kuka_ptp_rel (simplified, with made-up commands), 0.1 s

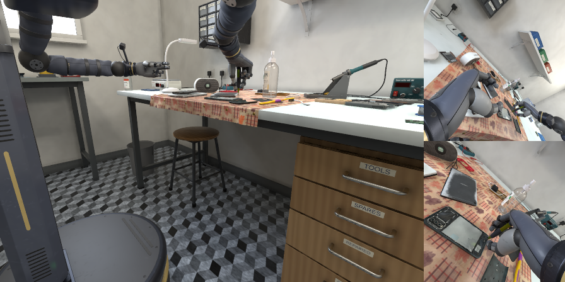R joints 47 40 -70 98 20 -51 57, 594 -133 818, 17 7 -98, 96 21 18, 23, tips 15 28 124, 24 66 125, 7 66 125, -10 40 66, -22 39 59. L joints -17 27 7 103 121 -36 -4, 469 230 905, 29 -96 0, -96 -29 0, 35, tips 15 -22 124, 24 -72 125, 6 -72 125, -10 -40 66, -22 -39 59. Torso joints 703. Base. Camera -69 -724 856, 63 72 -29, 75 -66 0

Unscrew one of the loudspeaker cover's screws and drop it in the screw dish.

R: PTP_REL {A1 -1.03, A2 -3.34, A3 1.12, A4 -0.58, A5 -4.71, A6 -8.17, A7 6.89}
R: GRIP(22.9)
L: PTP_REL {A1 -0.05, A2 0.02, A3 0.00, A4 0.09, A5 -0.02, A6 0.05, A7 0.03}
L: GRIP(34.6)
